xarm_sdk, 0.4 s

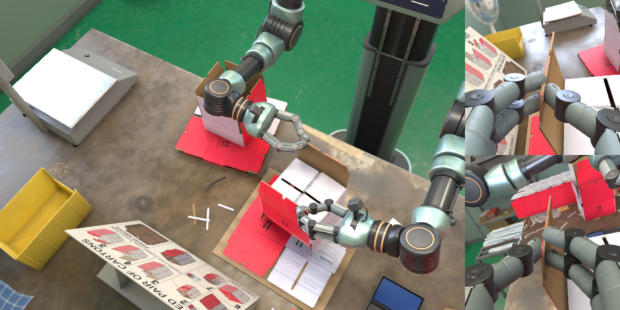R 456 -41 296, -3 99 -13, 96 -1 -27, 0, tips 0 -5 145, 12 8 146, -12 8 146. L 614 50 295, 8 -96 -27, -96 0 -29, 0, tips 0 8 144, 12 -5 146, -12 -5 146. Base. Camera 943 203 1151, -37 -36 -85, -55 83 -12
right.set_servo_cartesian([455.6, -41.0, 295.6, -115.2, -72.5, 25.9])
right.set_gripper_position(0)
right.move_thumb(0.0, -5.0, 144.6)
right.move_index(11.5, 8.2, 145.7)
right.move_middle(-11.5, 7.8, 145.7)
left.set_servo_cartesian([613.7, 50.2, 295.2, -132.8, -66.5, -134.8])
left.set_gripper_position(0)
left.move_thumb(0.0, 7.7, 144.0)
left.move_index(11.5, -4.9, 146.0)
left.move_middle(-11.5, -5.5, 145.8)
base.move(0.0, 0.0, 0.0)

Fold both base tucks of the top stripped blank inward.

right.set_servo_cartesian([459.8, -50.0, 291.8, -101.4, -50.7, 16.2])
right.move_thumb(0.0, 24.7, 123.7)
right.move_index(11.5, -15.8, 132.5)
right.move_middle(-11.5, -15.4, 132.5)
left.set_servo_cartesian([596.7, 59.8, 289.4, -106.6, -42.8, -154.4])
left.set_gripper_position(4)
left.move_thumb(0.0, -21.4, 124.4)
left.move_index(11.5, 20.2, 131.7)
left.move_middle(-11.5, 18.0, 131.9)
